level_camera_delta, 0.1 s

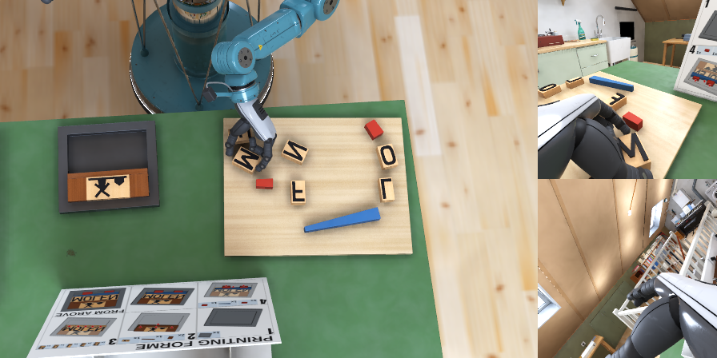R -329 962 545, 43 -1 -90, -90 -1 -43, 96, tips 15 -12 123, 21 106 124, 4 106 125. L 39 1453 484, -29 79 -54, -88 0 47, 38, tips 15 -10 125, 15 -81 125, 6 -44 74. Base. Camera 1492, 6 96 29, 100 -6 0

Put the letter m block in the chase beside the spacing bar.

R500500500t500500500 L500507500500500500495t500498500i500505500m500500500 B500500500
